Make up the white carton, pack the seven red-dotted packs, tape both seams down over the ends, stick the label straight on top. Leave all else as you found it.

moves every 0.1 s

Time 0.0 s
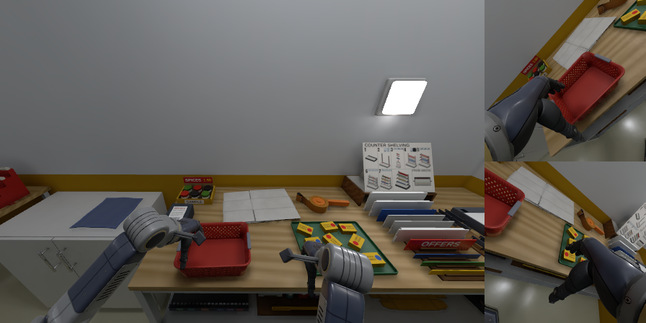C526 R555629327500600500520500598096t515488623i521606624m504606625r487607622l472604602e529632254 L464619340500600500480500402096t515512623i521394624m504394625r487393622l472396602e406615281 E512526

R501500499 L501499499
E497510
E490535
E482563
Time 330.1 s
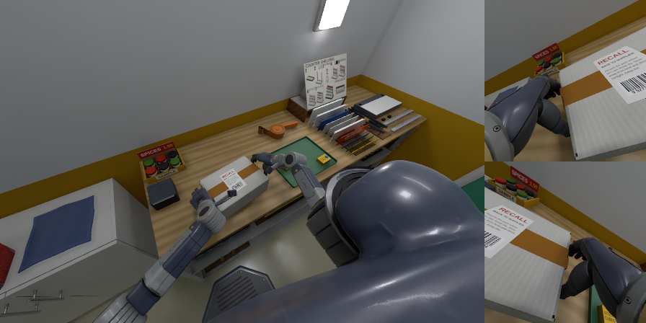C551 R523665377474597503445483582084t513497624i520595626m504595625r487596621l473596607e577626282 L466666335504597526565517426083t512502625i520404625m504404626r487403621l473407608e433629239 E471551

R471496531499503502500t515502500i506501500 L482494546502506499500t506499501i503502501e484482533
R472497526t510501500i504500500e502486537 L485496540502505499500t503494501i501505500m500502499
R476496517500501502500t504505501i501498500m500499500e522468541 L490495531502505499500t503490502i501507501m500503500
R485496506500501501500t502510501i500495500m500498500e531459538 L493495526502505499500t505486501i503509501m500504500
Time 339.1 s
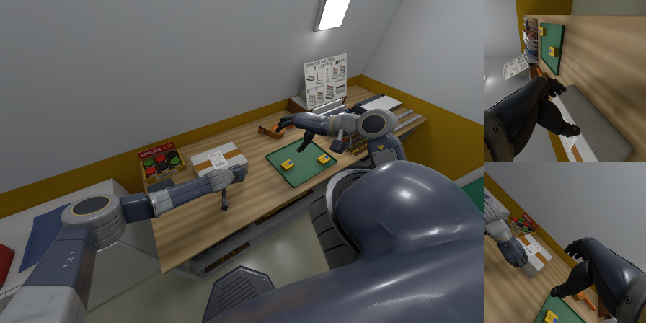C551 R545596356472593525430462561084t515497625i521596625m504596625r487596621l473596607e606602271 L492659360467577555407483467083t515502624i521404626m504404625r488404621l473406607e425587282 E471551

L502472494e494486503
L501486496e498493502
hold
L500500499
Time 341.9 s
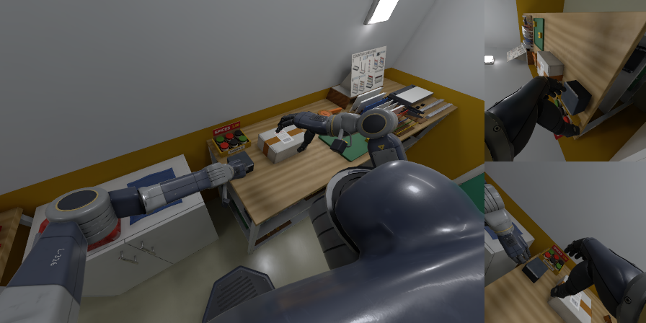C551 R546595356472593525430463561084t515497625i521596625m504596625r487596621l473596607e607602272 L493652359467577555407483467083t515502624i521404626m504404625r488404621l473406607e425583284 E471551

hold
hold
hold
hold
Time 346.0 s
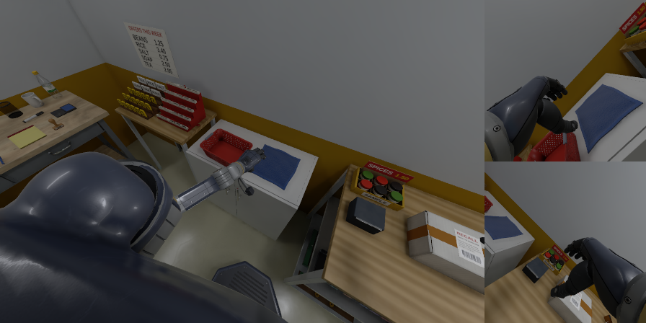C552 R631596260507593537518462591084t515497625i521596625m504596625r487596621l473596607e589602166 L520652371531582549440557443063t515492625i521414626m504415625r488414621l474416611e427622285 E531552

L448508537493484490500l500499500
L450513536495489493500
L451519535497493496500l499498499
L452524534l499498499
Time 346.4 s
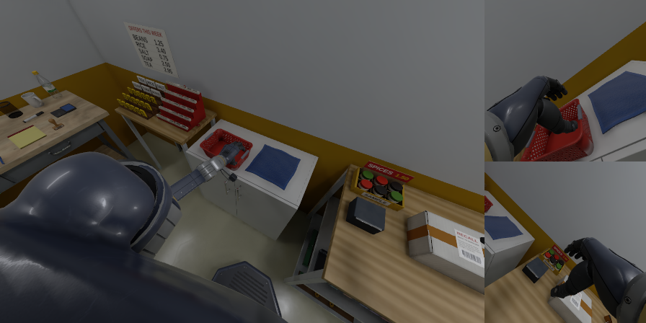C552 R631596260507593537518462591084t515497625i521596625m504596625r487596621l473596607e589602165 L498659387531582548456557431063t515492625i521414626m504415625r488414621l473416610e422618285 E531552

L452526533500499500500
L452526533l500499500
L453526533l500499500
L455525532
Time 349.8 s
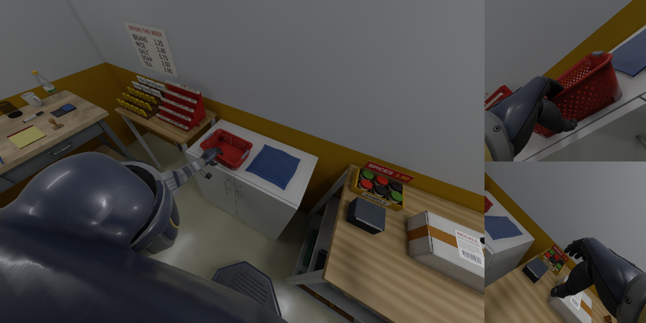C552 R631595260507593537518462591084t515497625i521596625m504596625r487596621l473596607e589602165 L468693410533582547454557432052t515488625i521421626m504421625r488420621l474418611e440613316 E531552

Li500505500m500505500r500505500l499495498
Lt500496500i500505500m500505500r500505500l499492498
Lt500495500i500506500m500505500r500505500
Li500506500m500505500r500505500
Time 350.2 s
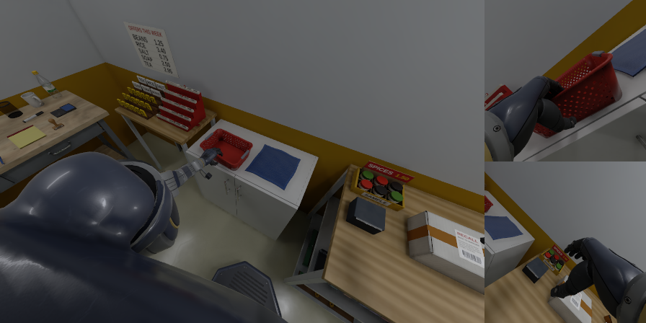C552 R631595260507593537518462591084t515497625i521596625m504596625r487596621l473596607e589602165 L468693410533582547454557432041t515483625i521428626m504427625r488427621l473412609e440613316 E531552

Lt500495500i500506500m500505500r500504500
Lt500495500i500506500m500505500r500504500
Lt500495500i500506500m500505500r500504500
Lt500495500i500506500m500505500r500504500
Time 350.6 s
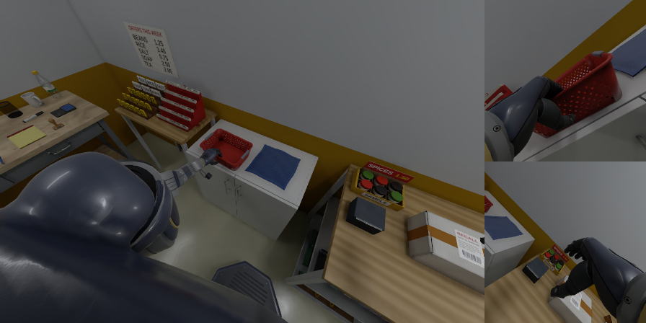C552 R631595260507593537518462591084t515497625i521596625m504596625r487596621l473596607e589602165 L468693410533582547454557432028t515477625i521435626m504434625r488432621l473410609e440613316 E531552

Lt500495500i500506500m500505500r500504500
Lt500494500i500506500m500505500r500504500
Lt499494500i500506500m500505500r500504500
Lt499495500i500506500m500505500r500504500
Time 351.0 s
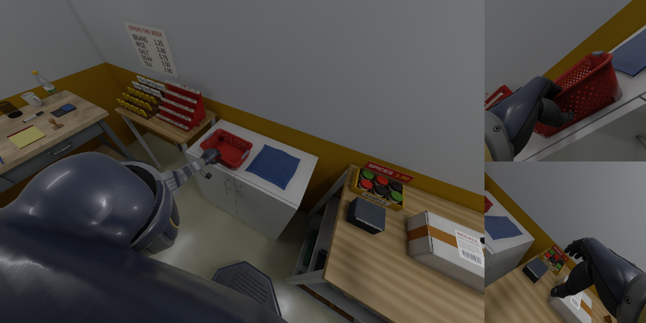C552 R631595260507593537518462591084t515497625i521596625m504596625r487596621l473596607e589602165 L468693410533582547454557432014t515471625i521443626m504440625r488437621l473410609e440613316 E531552

Lt500494499i500507499m500505500r500504500
Lt500494499i500502499m500505500r500504500
Lt500499500m500505500r500504500
Lt500498500i500501500m500500499r500507500
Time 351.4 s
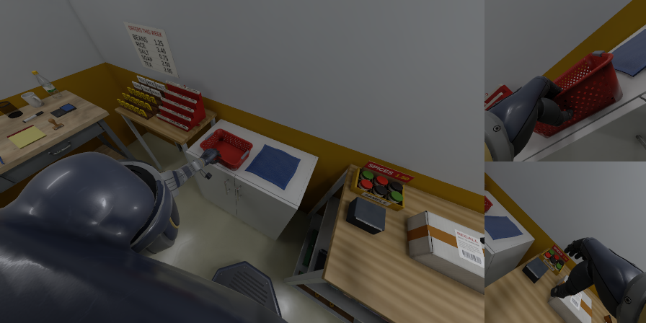C552 R631595260507593537518462591084t515497625i521596625m504596625r487596621l473596607e589602165 L468693410532582547454557432006t515467625i521446625m504447625r488442621l473410609e440613316 E531552

Lt501492497i500506498m500500499r500510500
Lt502484494i499510496m500502498
Lt502480492i499511495m500504498l500501500
Li499508497r500504498
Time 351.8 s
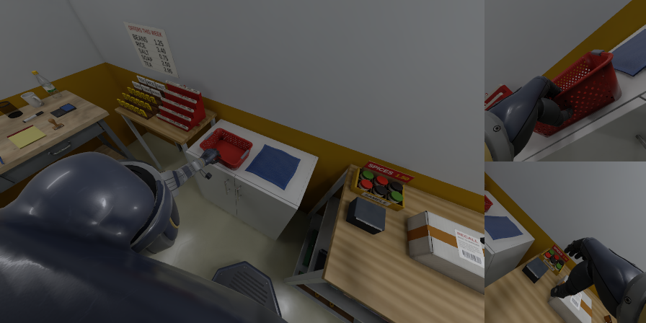C552 R631595260507593537518462591084t515497625i521596625m504596625r487596621l473596607e589602165 L468693410532582547454557432000t515464624i521450624m504448623r488449622l472410609e440613316 E531552

Lt502483494r501505498
Ll500501500
Ll500502501
Lt501483494i499509496
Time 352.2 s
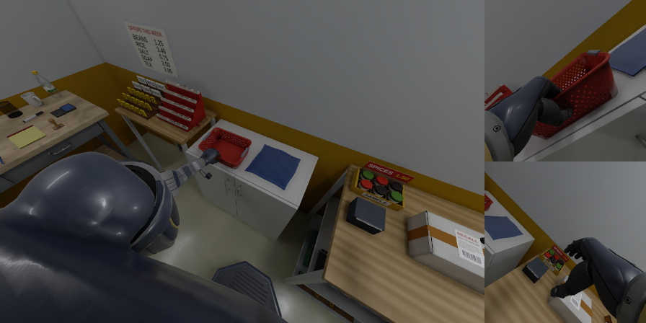C552 R631595260507593537518462591084t515497625i521596625m504596625r487596621l473596607e589602165 L468693410532582547454557432000t515464623i521449625m504449623r488451622l472412609e440613316 E531552

hold
Ll500499500
L499498498
hold
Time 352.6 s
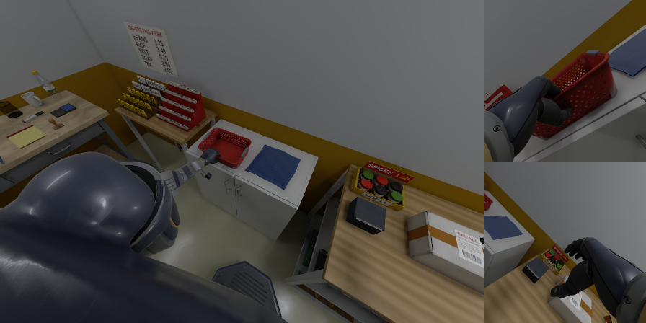C552 R631595260507593537518462591084t515497625i521596625m504596625r487596621l473596607e589602165 L468693410532582547454557432000t515464624i520449624m504449623r488451622l472412610e439613315 E531552

hold
hold
L500491499
L500482500
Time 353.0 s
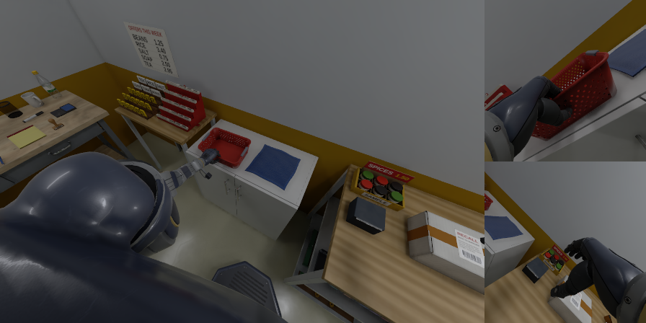C552 R631595260507593537518463591084t515497625i521596625m504596625r487596621l473596607e589602165 L468692410532582547454557432000t515464624i520449625m504449623r488451622l472412610e436613314 E531552

L499474500
L499469499
L499465498
L500464499
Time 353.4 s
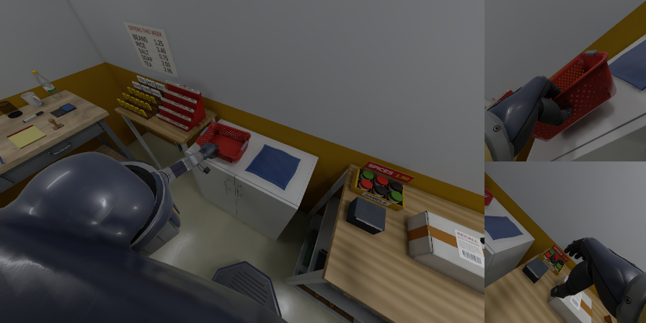C552 R631595260507593537518462591084t515497625i521596625m504596625r487596621l473596607e589602165 L468679410532582547454557432000t515464624i520449625m504449623r488451622l472412610e424609308 E531552

L501464499
L501464499
L500464498
L499465498t500484494m501502499r500503498l500498499
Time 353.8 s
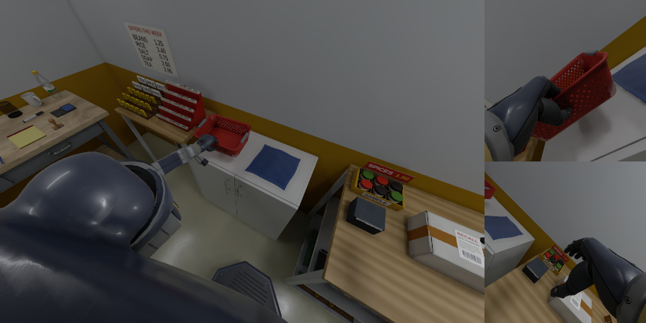C552 R631595260507593537518463591084t515497625i521596625m504596625r487596621l473596607e589602165 L468664410532582547454557432000t515464624i520449625m504449623r488451622l472412610e414601305 E531552

L500471499
L500479499
L500489499
hold
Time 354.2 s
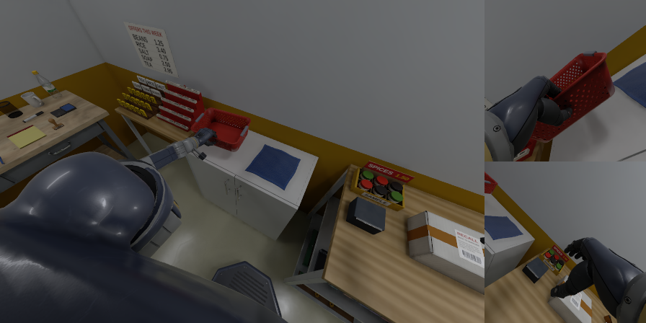C552 R631595260507593537518462591084t515497625i521596625m504596625r487596621l473596607e589602165 L468654410532582547454557432000t515464624i520449625m505450623r488452621l472413610e410595305 E531552

hold
hold
hold
L499498499501500500500 B499498500
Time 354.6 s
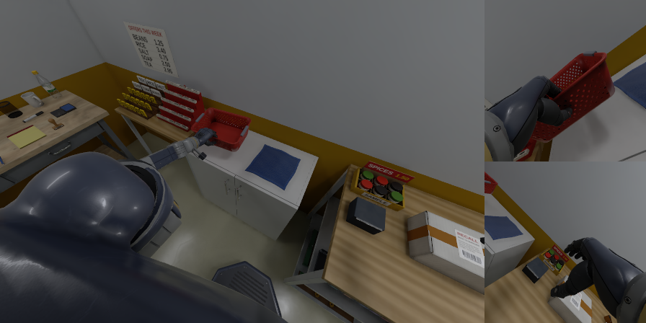C552 R631595260507593537518463591084t515497625i521596625m504596625r487596621l473596607e589602165 L468655410532582547454557432000t515464624i520449625m505450623r488452621l472413610e410595305 E531552

B498493500
B497488500
L502498497 B495483500
B493479500
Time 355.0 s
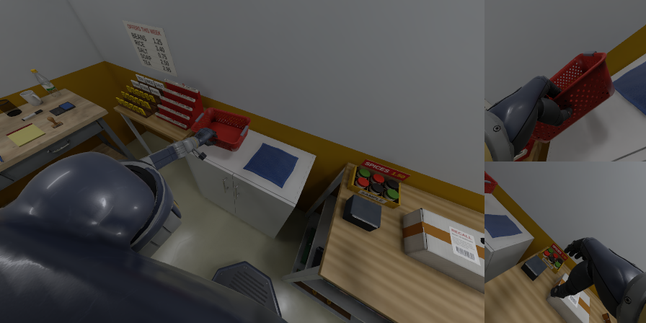C552 R631595259507593537518463591084t515497625i521596625m504596625r487596621l473596607e589602165 L468655409532582547454557432000t515464624i520449625m505450623r488452621l472413610e409595305 E531552

B492474500
B491470500
B489466500
B488462500
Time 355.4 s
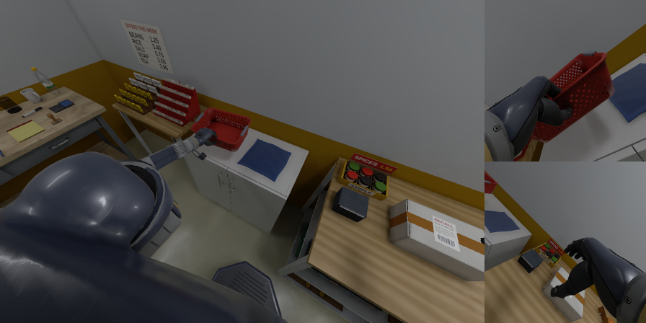C552 R631595259507593537518463591084t515497625i521596625m504596625r487596621l473596607e588602166 L468655409532582547454557432000t515464624i520449625m505450623r488452621l472413610e409595306 E531552

B487458499
B486454499
B485450500
B484447500
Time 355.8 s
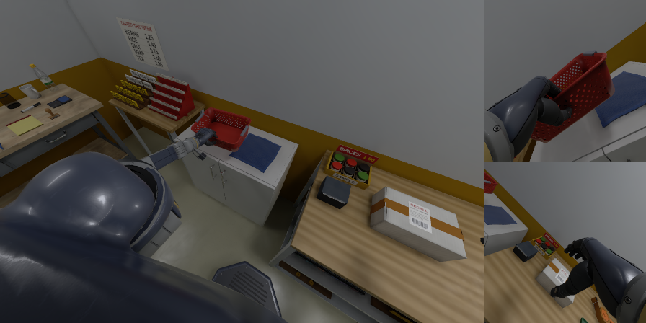C552 R631595259507593537518463591084t515497625i521596625m504596625r487596621l473596607e587602167 L468655410532582547454557432000t515464624i520449625m505450623r488452621l472413610e408595307 E531552

B483445500
B482442500
B482439500
B481437499
